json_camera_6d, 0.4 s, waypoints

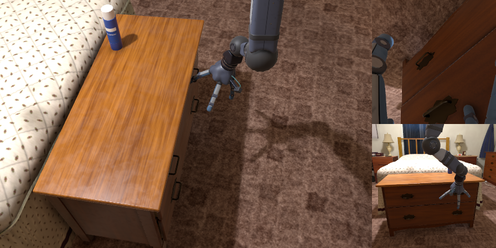R 105 -140 1462, -33 51 79, -93 -34 -16, 150, tips 0 -86 147, 115 0 129, -1 91 145, -114 0 129. Base. Camera 1158, -5 -60 -80
{"arm": {"position": [0.105, -0.140, 1.462], "rotation": [-0.184, 0.788, -0.587, -0.927, -0.337, -0.163], "gripper": 0.150, "thumb": [0.000, -0.086, 0.147], "index": [0.115, 0.000, 0.129], "middle": [-0.001, 0.091, 0.145], "ring": [-0.114, 0.000, 0.129]}, "base": [0.000, 0.000, 0.000]}

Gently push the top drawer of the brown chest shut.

{"arm": {"position": [0.093, -0.143, 1.464], "rotation": [-0.180, 0.791, -0.584, -0.926, -0.336, -0.170], "gripper": 0.150, "thumb": [0.000, -0.085, 0.147], "index": [0.115, 0.000, 0.129], "middle": [0.001, 0.103, 0.137], "ring": [-0.115, 0.000, 0.129]}, "base": [0.000, 0.000, 0.000]}
